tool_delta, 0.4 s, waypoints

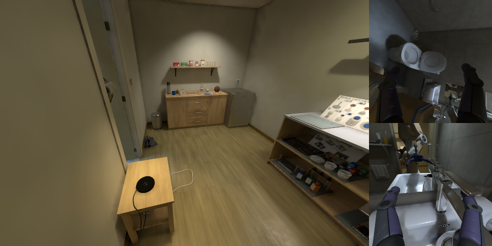R -1948 430 1112, -99 14 1, 1 1 100, 126, tips 0 -74 146, 0 74 147. L -952 476 938, -60 37 -71, -24 -93 -29, 126, tips 0 75 146, 0 -74 147. Base. Camera 615, 0 44 90, 100 0 0

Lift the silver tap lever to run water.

R541499504500496500500t500499500i500500501 L500500499500500501500t500501500 B500499500
